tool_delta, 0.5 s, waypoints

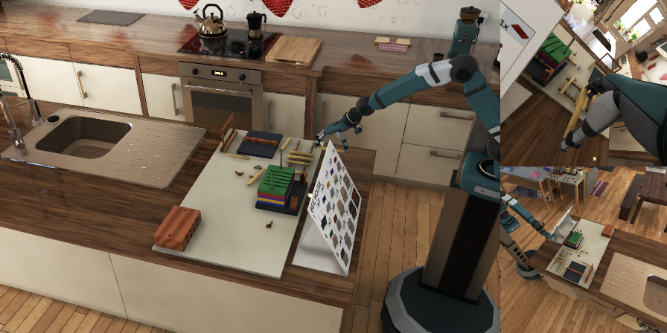R 316 1068 1575, 1 100 0, -94 1 35, 96, tips 15 -15 122, 21 111 121, 4 102 126. Base. Camera 1227, -1 59 81, 100 2 0

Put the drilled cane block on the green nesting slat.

R500601573499500500496t500506502i500491503m500500500 B500500500
